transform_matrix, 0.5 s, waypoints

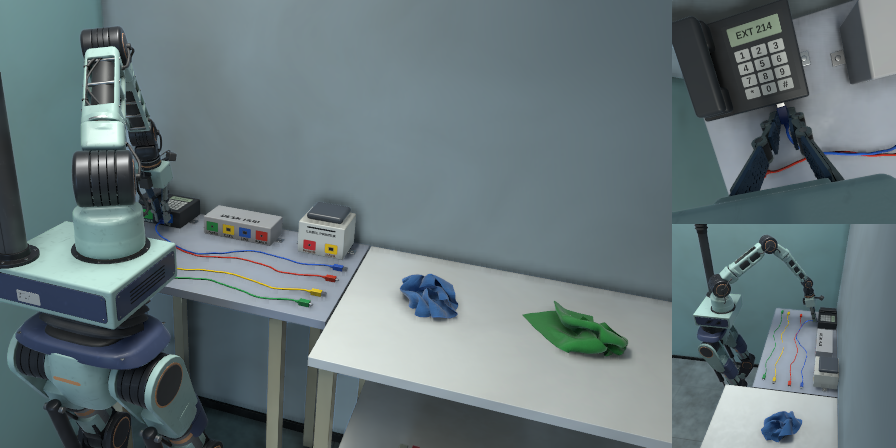R 584 236 50, 25 -1 -97, 1 -100 1, 15. Base. Camera -880 -702 783, 89 24 -40, 28 -96 7
matrix: 0.967 0.009 0.254 0.584 0.011 -1.000 -0.006 0.236 0.254 0.008 -0.967 0.050; gripper: 0.015
base: 0.000 0.000 0.000

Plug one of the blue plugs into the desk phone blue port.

matrix: 0.953 0.010 0.304 0.610 0.010 -1.000 0.000 0.236 0.304 0.003 -0.953 0.054; gripper: 0.000
